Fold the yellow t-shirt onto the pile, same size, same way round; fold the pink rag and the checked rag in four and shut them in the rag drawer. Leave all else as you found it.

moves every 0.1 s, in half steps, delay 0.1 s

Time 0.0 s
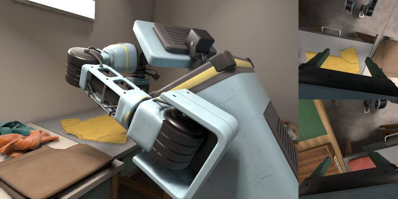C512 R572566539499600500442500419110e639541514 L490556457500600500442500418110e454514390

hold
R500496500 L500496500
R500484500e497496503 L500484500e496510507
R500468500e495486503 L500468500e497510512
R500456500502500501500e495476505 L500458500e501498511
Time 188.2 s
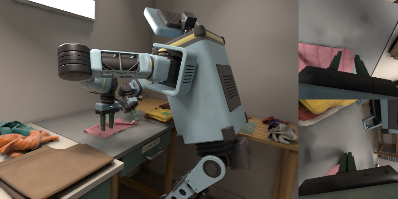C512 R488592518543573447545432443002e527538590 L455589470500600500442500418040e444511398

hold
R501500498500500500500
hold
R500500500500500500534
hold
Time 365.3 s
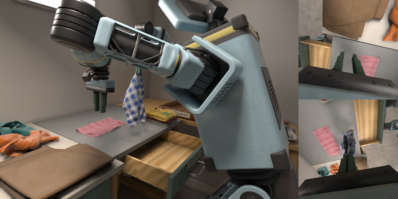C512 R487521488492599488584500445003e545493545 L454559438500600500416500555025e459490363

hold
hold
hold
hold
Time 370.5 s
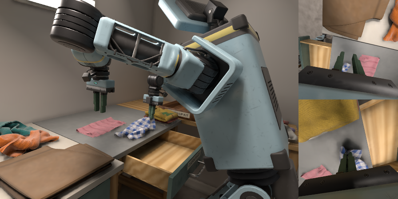C512 R508586515495599491577498436003e571523568 L454559438500600500416500555025e459490363

R511516513500492500500
R509514513502494501500
R504508507
hold
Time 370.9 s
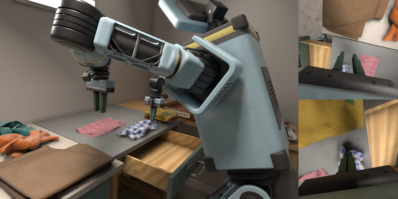C512 R510589518494599491580499440003e574525569 L454559438500600500416500555025e459490363

hold
L508506510500500500505
L517514523
L525522531500502500500
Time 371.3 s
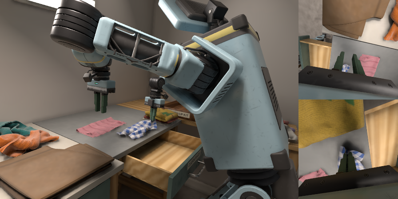C512 R510589517494599491580499440003e574525569 L455560439500600500416500555030e459490363

L531526537
L536530543
L537532547502502501500e489496557
L540536550
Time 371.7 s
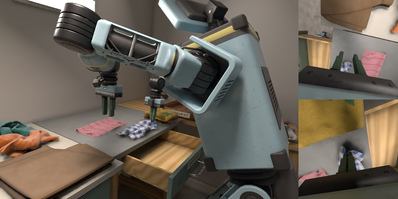C512 R510589518494599491580499440003e574525569 L462566448500600499417500556030e456490372

L540536550500502500500
L540540550500502500500
L542538553
L540538550500502500500e498514570
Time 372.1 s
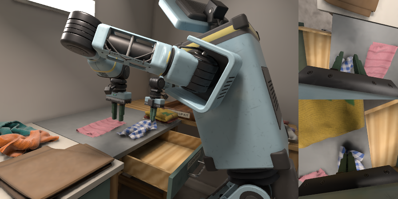C512 R510589518494599491580499440003e574524569 L470574459500600500418500557030e454491387

L538538545e502512569
L533536540e504514561
L529530537e504516549
L525526531e504516540
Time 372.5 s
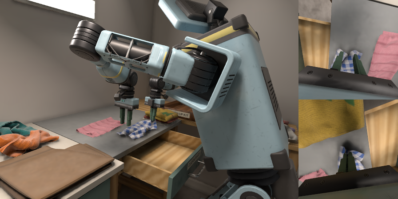C512 R510589518494599491580500440003e574525569 L478581468500600499418500557030e454494402

L520522524e504514532
L510510515502500501500e502504515
hold
hold
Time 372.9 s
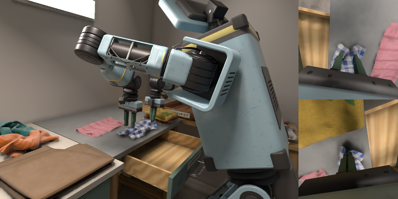C512 R510589518494599491580499440003e574524569 L482585473500600500418500557030e455497409

hold
L500512500
L502524501
L503534503
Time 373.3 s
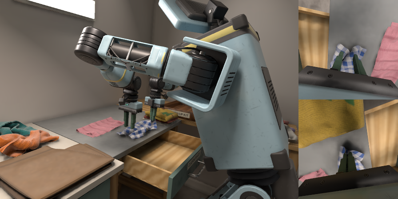C512 R510589518494599491580499440003e574525569 L482587473500600500418500557030e455498409

L503536505
L503534503
L502528501
L502516501501500498500
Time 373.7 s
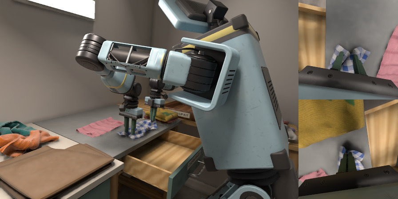C512 R510589518494599491580499440003e574525569 L482594473500600500418500557030e455502412

hold
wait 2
L500502500
L498504499
L498504499
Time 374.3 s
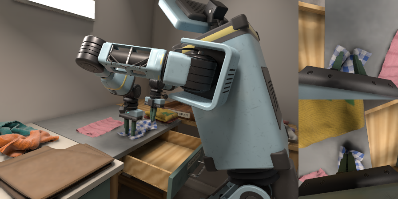C512 R510589518494599491580499440003e574525569 L482596474501600500418500557030e454504412

L500504500
L500504500
L500504500
L500504500
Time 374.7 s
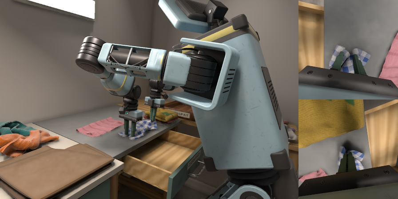C512 R510589518494599491580499440003e574525569 L482596474501600500418500557030e454505412

L502506501
hold
L500504500
L500504500
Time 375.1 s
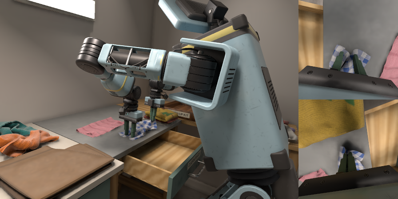C512 R510589518494599491580499440003e574525569 L482597474501600500418500557030e454505412

L500506500
hold
hold
L500504500500500500540
L498504499500500500540
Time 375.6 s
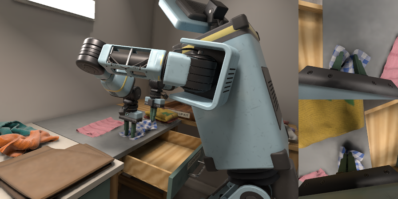C512 R510589518494599491580499440003e574525569 L482598474501600500418500557030e455506412

L496504501500500500540
L495504503500500500540
L495504503500500500536
L495504503
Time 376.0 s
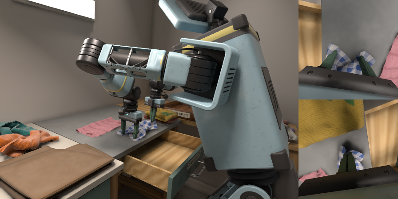C512 R510589518494599491580499440003e574525569 L482598474500600500418500557070e454506412

L495504503
L495504505
L495504503
L496504501
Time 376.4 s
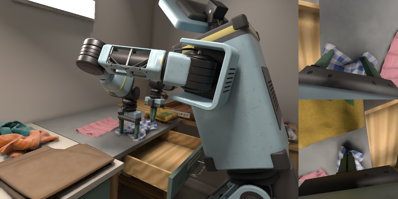C512 R510589518494599491580499440003e574525569 L481598475500600500418500557093e455506413

hold
hold
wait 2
L498488499
L500472500
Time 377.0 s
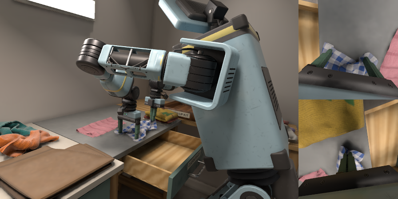C512 R510589518494599491580499440003e574525569 L480598475500600500418500557096e455506413

L500462506499506502500
L501462513499512502500
L501468527500516500500
L499480533498516499500
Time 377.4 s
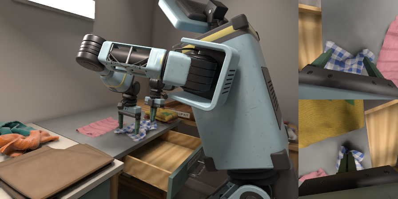C512 R510589518494599491580499440003e574525569 L480591476499600500421499561096e455502412

L500490523500510500500
L500498508500504500500
L500500500
hold
